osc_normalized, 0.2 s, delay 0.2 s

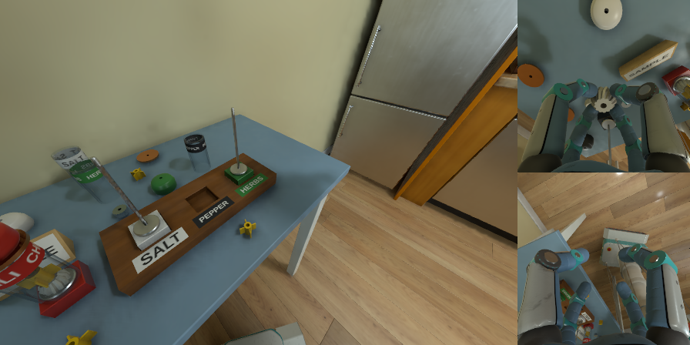R 296 -414 1125, -1 0 -100, -80 59 1, 49, tips 0 -31 123, 32 0 123, 0 31 123, -32 0 123. L 337 411 960, 0 1 -100, 68 -73 0, 23, tips 0 18 122, 19 0 122, 0 -18 123, -18 0 122. Base. Head -13 42. Camera 157 -18 1130, 73 -16 -67, -22 -98 0

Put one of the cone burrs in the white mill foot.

[0.000, 0.000, 0.000, 0.000, 0.000, 0.000, 0.21, 0.000, 0.000, 0.000, 0.000, 0.000, 0.000, 0.000, 0.000, 0.000, 0.000, 0.000, 0.000, 0.015, -0.250, 0.136, 0.000, 0.000, 0.000, 0.86, 0.000, 0.000, 0.000, 0.000, 0.000, 0.000, 0.000, 0.000, 0.000, 0.000, 0.000, 0.000, 0.000, 0.000, 0.000, 0.000, 0.000]
